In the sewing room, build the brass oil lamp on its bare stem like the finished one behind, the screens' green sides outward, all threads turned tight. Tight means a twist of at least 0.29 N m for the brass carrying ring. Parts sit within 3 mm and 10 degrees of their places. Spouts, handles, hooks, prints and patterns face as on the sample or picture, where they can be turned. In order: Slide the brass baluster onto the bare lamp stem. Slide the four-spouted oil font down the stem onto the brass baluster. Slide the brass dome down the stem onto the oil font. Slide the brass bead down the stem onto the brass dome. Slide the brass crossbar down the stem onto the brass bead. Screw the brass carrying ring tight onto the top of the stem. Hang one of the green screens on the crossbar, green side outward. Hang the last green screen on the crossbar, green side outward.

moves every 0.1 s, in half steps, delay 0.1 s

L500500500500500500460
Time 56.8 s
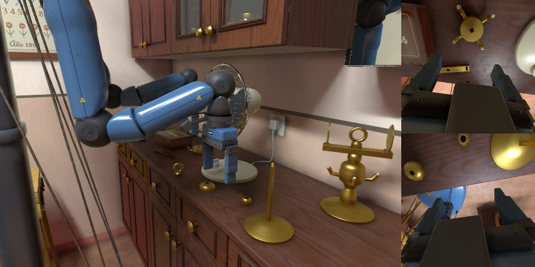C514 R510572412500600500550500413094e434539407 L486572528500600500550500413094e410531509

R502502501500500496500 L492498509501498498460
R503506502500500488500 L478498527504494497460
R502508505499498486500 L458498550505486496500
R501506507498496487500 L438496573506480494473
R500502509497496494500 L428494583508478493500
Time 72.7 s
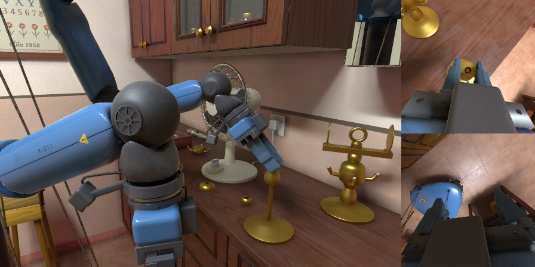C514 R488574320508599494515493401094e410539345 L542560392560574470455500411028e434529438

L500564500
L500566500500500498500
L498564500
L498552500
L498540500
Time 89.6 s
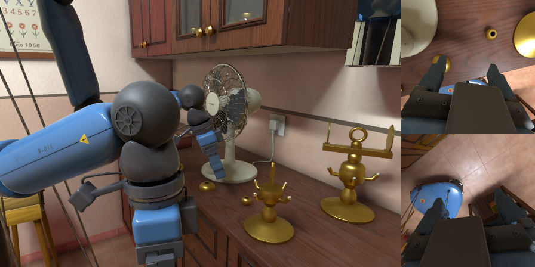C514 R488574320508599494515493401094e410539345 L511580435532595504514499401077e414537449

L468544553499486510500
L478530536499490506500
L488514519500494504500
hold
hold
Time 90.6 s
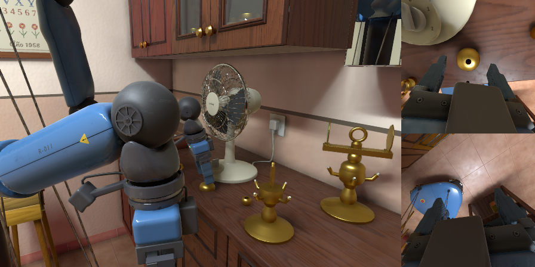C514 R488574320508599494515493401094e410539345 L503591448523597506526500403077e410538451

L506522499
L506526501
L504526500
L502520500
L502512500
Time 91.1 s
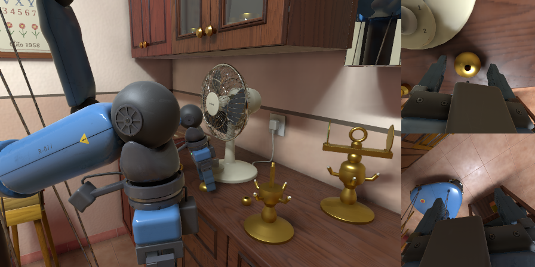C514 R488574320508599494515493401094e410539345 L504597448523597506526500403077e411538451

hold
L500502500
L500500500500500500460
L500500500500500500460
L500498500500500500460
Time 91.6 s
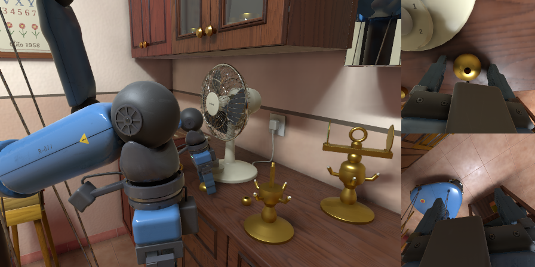C514 R488574320508599494515493401094e410539345 L505599448523597506526500403077e411538451

hold
L500500500500500500460
L500500500500500500460
L500500500500500500490
L500500500500500500490
L500500500500500500490
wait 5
L500492500
L500482500
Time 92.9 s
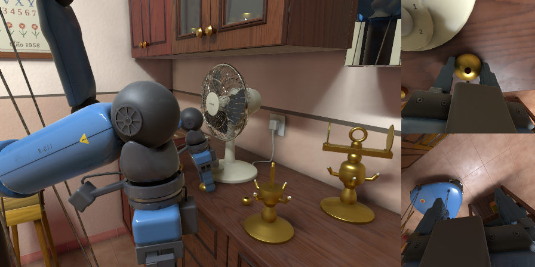C514 R488574320508599494515493401094e410539345 L505599448523597506526500403048e412538451

L502462496
L507446487500504500500
L524432466498510500500
L540426446498514502500
L549426437498518502500
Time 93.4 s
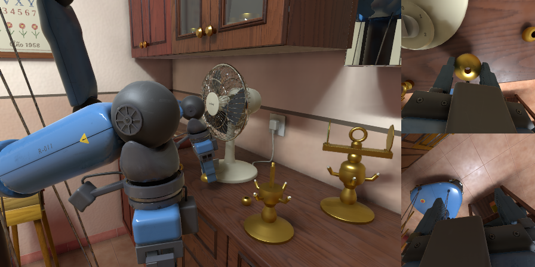C514 R488574320508599494515493401094e410539345 L507587445524597505522499402048e414537450

L551430435500518502500
L551430435500518500500
L551430435500518498500
L551430435500518496500
L553430435500518496500
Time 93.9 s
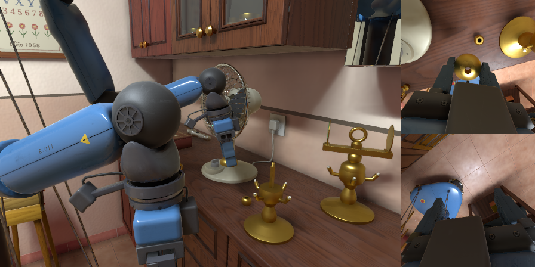C514 R488574320508599494515493401094e410539345 L521568427524597501506499400048e432531444

L556430432500520500500
L558436428498520502500
L558452426498520502500
L554472431500518500500
L542488442500514498500
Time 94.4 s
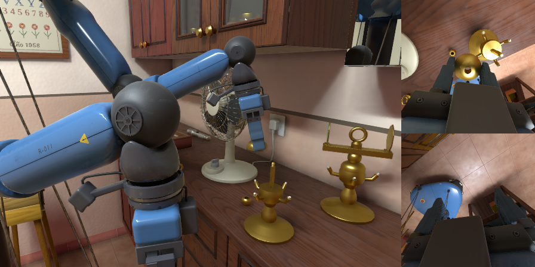C514 R488574320508599494515493401094e410539345 L537551408523597496487499401048e451518434

L529496459500510498500
L512500479
hold
hold
L500498502
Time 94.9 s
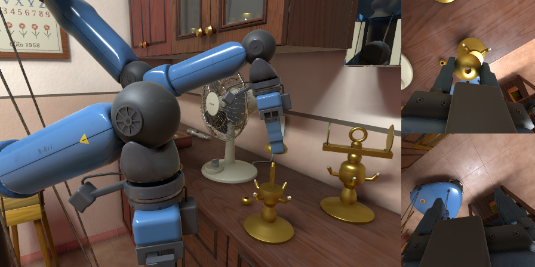C514 R488574319508599494515493401094e410539345 L544549398524597495479500402048e457511429

hold
hold
L495502489502500500500
L490504481
L486506476
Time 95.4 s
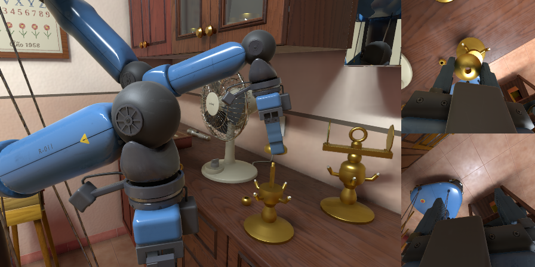C514 R488574320508599494515493401094e410539345 L543550397524597495479500402048e457511429

L486508476
L492512485
L497516494
L500518498
L500518500
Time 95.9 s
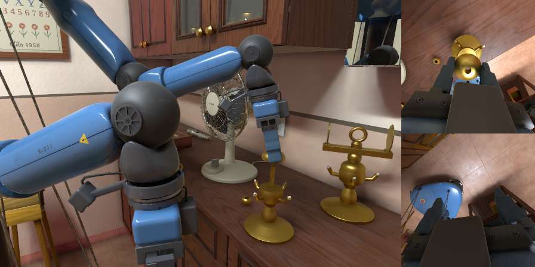C514 R488574320508599494515493401094e410539345 L541553393524597496479500402048e455512427

L500524500
L498532500
L498542500
L500550502
L500546502
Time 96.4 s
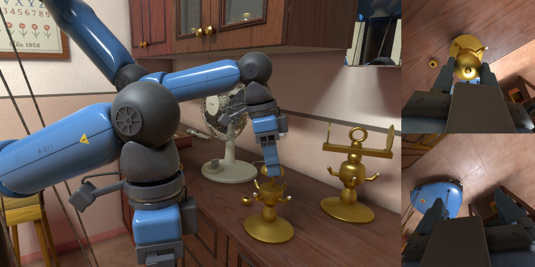C514 R488574320508599494515493401094e410539345 L541563393524597495479500402048e454513427

L500536500
L500524500
L500514500
hold
hold
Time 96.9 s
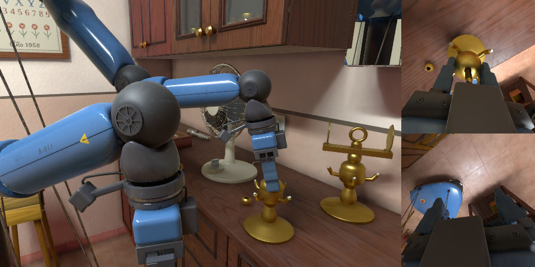C514 R488574320508599494515493401094e410539345 L541570393524597495479500402048e454513427

hold
L500500502500500500519
hold
hold
hold
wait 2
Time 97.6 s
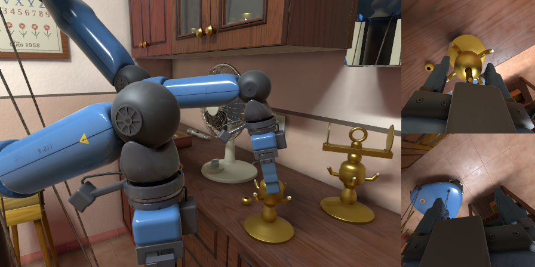C514 R488574320508599494515493401094e410539345 L541570393524597495479500402067e454514427

L498496498
L496486500
L490474503
L475466509496502504500
L458468518493504505487
L448484533491502505500
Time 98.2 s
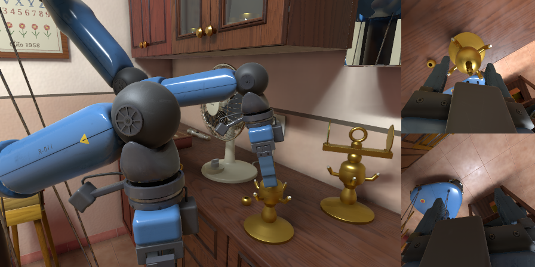C514 R488574319508599494515493401094e410539345 L539567393523597495479500402067e452516429

L443508546491500505500
L449534561496496504500
L460554568500492500500
L477562566502490496500
L491564561507488495500
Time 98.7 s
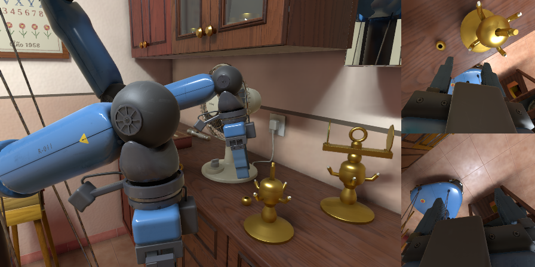C514 R488574320508599494515493401094e410539345 L525570407520597489481493402054e438527438

L508564555507484491500
L523562549505480487500
L528552537506480485500
L527536525503484486500
L517518512503492492500
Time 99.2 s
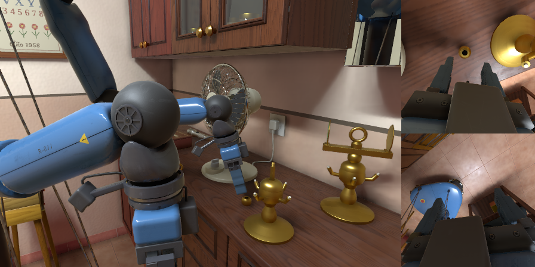C514 R488574320508599494515493401094e410539345 L528587421531595498496500400054e433531443

hold
L500500498500500498500
hold
hold
L502504500
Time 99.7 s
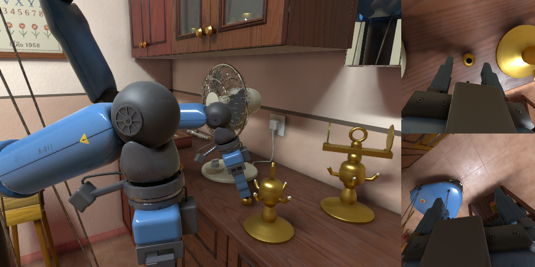C514 R488574320508599494515493401094e410539345 L530590423534594500500501400054e433531443

L504512498
L506522499
L508528497498498500500
L506528499
L504522500500500500500
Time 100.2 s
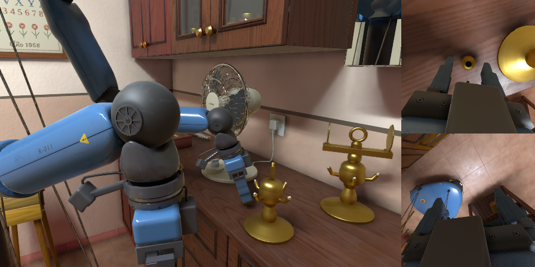C514 R488574320508599494515493401094e410539345 L531594423534594500500500400054e434530442

L504514500
L502508500
L500504500
hold
hold
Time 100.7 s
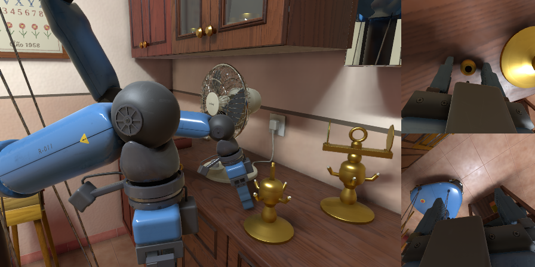C514 R488574320508599494515493401094e410539345 L532598423534594500500500400054e436529442

L500500500500500500460
L500500500500500500460
L500498500500500500460
L500498500500500500460
L500500500500500500466
hold
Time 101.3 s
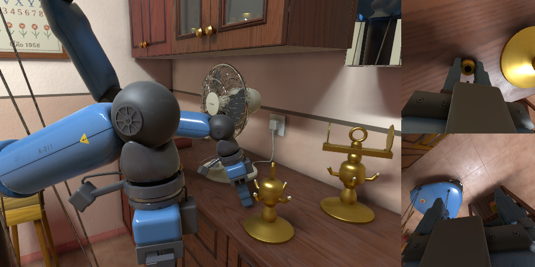C514 R488574320508599494515493401094e410539345 L532598423534594500500500400026e436529442

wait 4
L500490500
L500476500
L502456498500502500500
L507440495500504502500
L517424490498508502500
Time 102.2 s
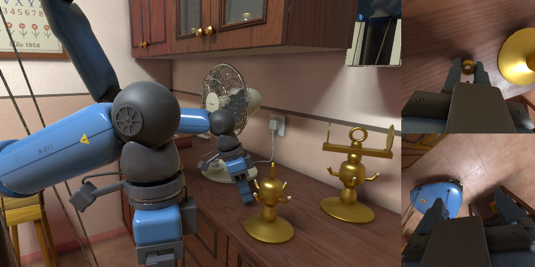C514 R488574320508599494515493401094e410539345 L532594423534594500500500400026e435530442

L526414485498510502500
L526410479500512502500
L525410471500512500500
L520410462500512500500
L515412455500512500500
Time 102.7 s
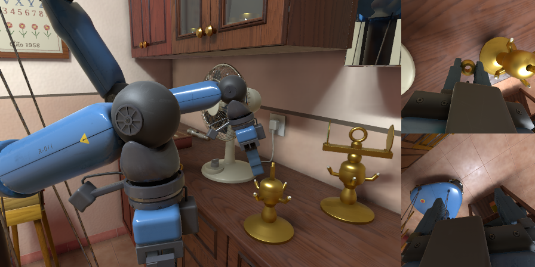C514 R488574320508599494515493401094e410539345 L539570417533594496490499401026e442525440

L512420447500510500500
L510432441500510500500
L508452443500508498500
L506472448500506498500
L503486468
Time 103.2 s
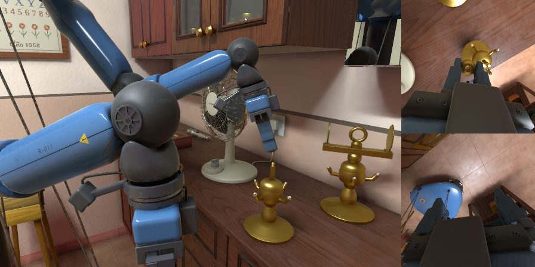C514 R488574320508599494515493401094e410539345 L542550403533594493480499402026e450518433

hold
hold
hold
hold
L497502492502500498500
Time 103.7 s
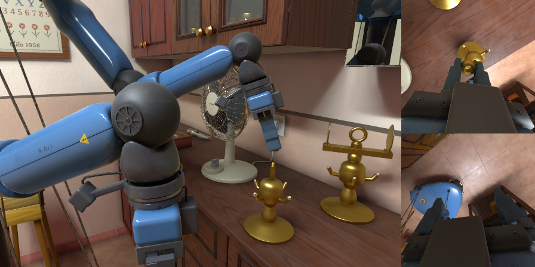C514 R488574320508599494515493401094e410539345 L542549399533594492479499402026e452517431

L494504481
L493506473
L493508473
L494508483500500498500
L497510494
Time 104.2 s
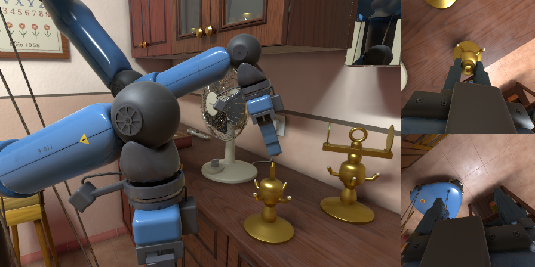C514 R488574320508599494515493401094e410539345 L541550395534594493479501402026e451517429

L498514498
L500518500
L500520500
L500524500
L498528500
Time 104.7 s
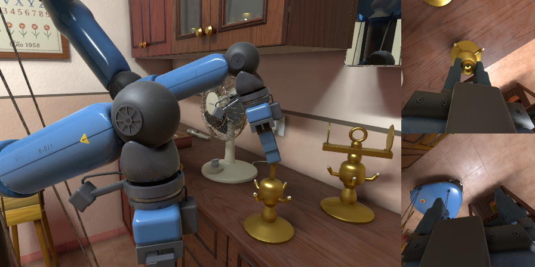C514 R488574320508599494515493401094e410539345 L541555393535594493479501402026e449518428

L498532502
L500532502
L500530502
L500520500
L500512500
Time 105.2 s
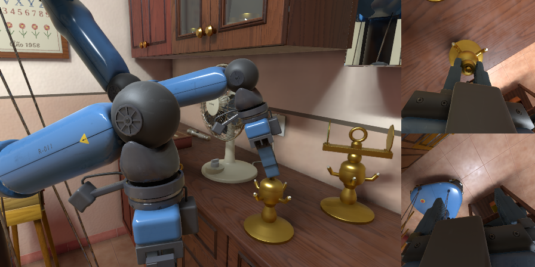C514 R488574320508599494515493401094e410539345 L541563393535594493479501402026e448519429

hold
hold
hold
L500500502500500500519
hold
hold
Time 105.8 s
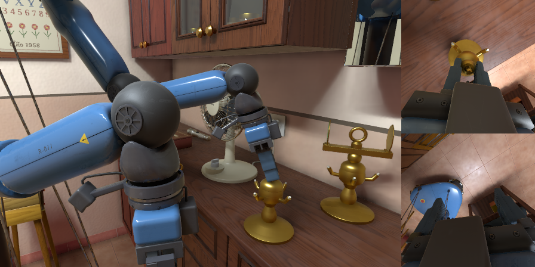C514 R488574320508599494515493401094e410539345 L541565393535594493479501402026e448519429

hold
hold
hold
L496492500
L492478501
L477472512500494504500
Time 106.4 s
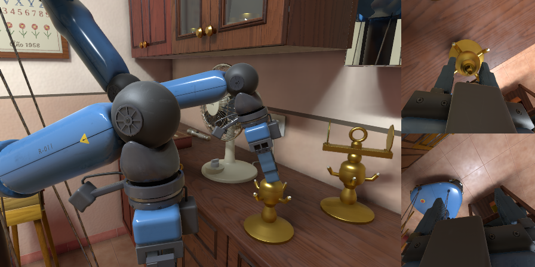C514 R488574320508599494515493401094e410539345 L541564393535594493479501402045e448519429

L455474529501484508500
L435482547501476510500
L423496562503468512500
L418508574503462512500
L417512582503458510500
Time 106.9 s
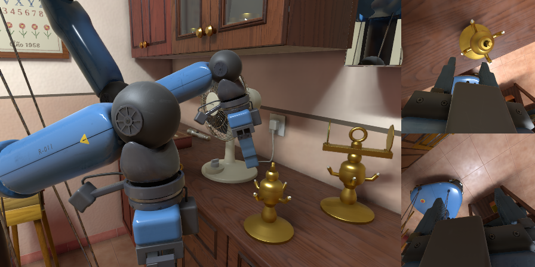C514 R488574320508599494515493401094e410539345 L527559403529596500496501400045e440525433

L424514588501454508500
L436516592502452504500
L444518594502450500500
L447522603502446498500
L450524607502444496500
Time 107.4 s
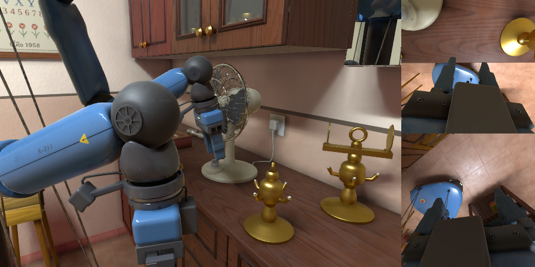C514 R488574320508599494515493401094e410539345 L508563426522597511538502408045e424534443

L455524604502446496500
L455524604502446498500
L454524606504444500500
L453524604504444500500
L453522598504448500500
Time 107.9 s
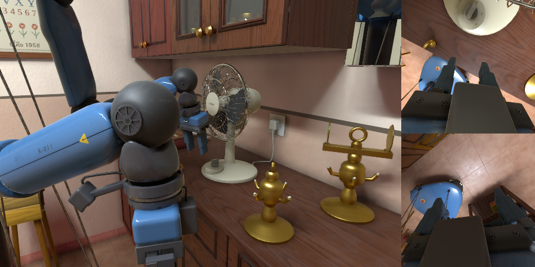C514 R488574320508599494515493401094e410539345 L495570456515596523580502440045e411538451

L451522599504448500500
L449522601502448498500
L449524603504448498500
L451524601504448496500
L455526600504448496500
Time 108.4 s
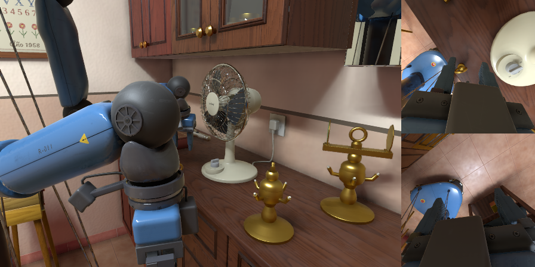C514 R488574320508599494515493401094e410539345 L481576483502596529599502486045e403539454

L455528602506446497500
L457530602506444497500
L459532596504444498500
L462532590504444500500
L463534586504444502500
